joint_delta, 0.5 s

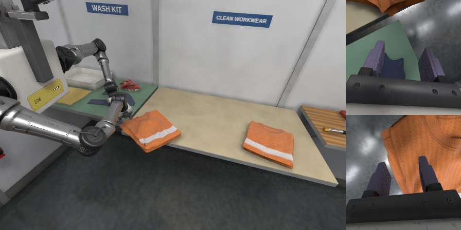R joints 55 -6 -86 89 -125 82 139, 357 208 902, -1 25 -97, 73 66 17, 50. L joints 45 91 -102 133 26 -20 27, 260 347 869, 37 -39 -84, -73 -69 0, 60. Torso joints 399. Base. Camera 703 -648 1555, -4 82 -57, 100 8 5

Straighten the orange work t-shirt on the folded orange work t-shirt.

R499478496477503513509500 L500501500500502501498500 B500500500
